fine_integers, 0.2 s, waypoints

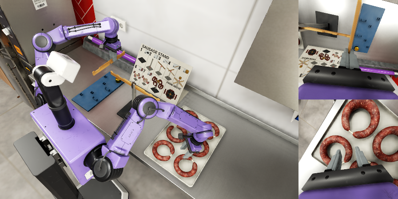R 463 -377 72, -25 17 -95, 57 82 0, 43. L 496 242 344, -1 0 -100, -13 99 0, 5. Base. Camera -76 -586 1104, 49 45 -75, 70 -71 4
46349,-37671,7192,-8548,-27124,-1335,4308,49568,24164,34360,2068,-31293,2,500,0,0,0

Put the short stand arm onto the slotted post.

46351,-37690,7171,-8546,-27115,-1346,4308,50356,18379,37630,2065,-31311,43,0,15,-2,0
